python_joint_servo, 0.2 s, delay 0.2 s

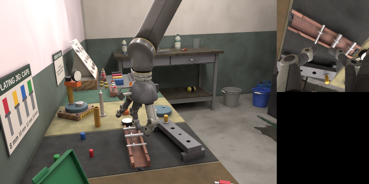R joints 5 55 -7 97 6 32 31, 622 -105 75, 4 1 -100, 48 -88 1, 32, tips 0 -28 176, 30 124 157, 0 27 178, -30 118 163. Torso joints 949. Camera 687 592 425, -7 -95 -30, -100 9 -4
arm.servo_j([0.091, 0.954, -0.130, 1.687, 0.112, 0.559, 0.544])
arm.gripper.move(0.032)
arm.move_thumb(0.000, -0.028, 0.176)
arm.move_index(0.030, 0.124, 0.157)
arm.move_middle(0.000, 0.027, 0.178)
arm.move_ring(-0.030, 0.118, 0.163)
torso.move(0.949)

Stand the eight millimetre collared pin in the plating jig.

arm.servo_j([-0.083, 1.130, -0.295, 1.376, 0.024, 0.961, 0.756])
arm.gripper.move(0.033)
arm.move_thumb(0.000, -0.029, 0.176)
arm.move_ring(-0.030, 0.125, 0.157)
